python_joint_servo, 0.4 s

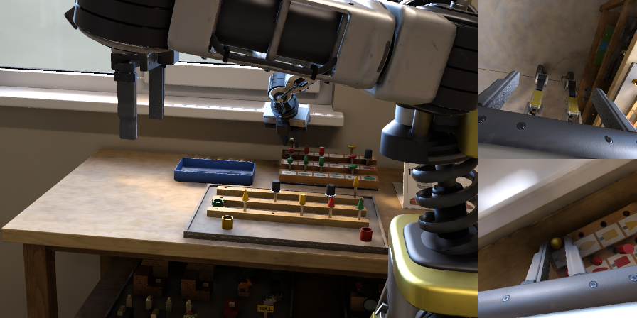R joints 45 87 -83 64 -120 53 -79, 254 -774 83, -12 -60 -79, -98 20 0, 22. L joints 101 27 -86 104 -78 97 -102, 399 64 314, 0 0 -100, 0 -100 0, 110. Torso joints 459. Base. Camera 148 847 502, 14 -95 -28, -99 -16 4
right.servo_j([0.785, 1.516, -1.455, 1.113, -2.090, 0.923, -1.372])
right.gripper.move(0.022)
left.servo_j([1.759, 0.470, -1.497, 1.811, -1.368, 1.684, -1.783])
left.gripper.move(0.110)
torso.move(0.459)
base.move(0.000, 0.000, 0.000)

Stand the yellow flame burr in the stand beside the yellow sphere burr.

right.servo_j([0.808, 1.594, -1.424, 1.214, -2.082, 0.978, -1.394])
left.servo_j([1.759, 0.471, -1.496, 1.811, -1.368, 1.684, -1.783])
